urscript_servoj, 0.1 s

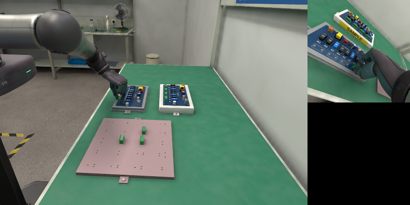R joints 17 87 70 117 46 -82 -69, 452 237 30, 1 0 -100, 100 -2 1, 0, tips 15 36 124, 16 58 125, 7 45 63, -10 42 56, -22 42 51. Torso joints 730. Base. Camera 646 -589 422, -4 89 -45, 100 6 2
servoj([0.2897, 1.5201, 1.2152, 2.0354, 0.8020, -1.4276, -1.2043])
rq_move(254)
set_thumb([0.015, 0.036, 0.124])
set_index([0.016, 0.058, 0.125])
set_middle([0.007, 0.045, 0.063])
set_ring([-0.010, 0.042, 0.056])
set_little([-0.022, 0.042, 0.051])
set_torso([0.730])
set_base([0.000, 0.000, 0.0000])

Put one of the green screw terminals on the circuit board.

servoj([0.2889, 1.5255, 1.2065, 2.0309, 0.7934, -1.4220, -1.2015])
set_thumb([0.017, 0.047, 0.121])
set_index([0.018, 0.047, 0.122])
set_middle([0.007, 0.045, 0.062])
set_ring([-0.011, 0.042, 0.056])
set_little([-0.021, 0.041, 0.051])
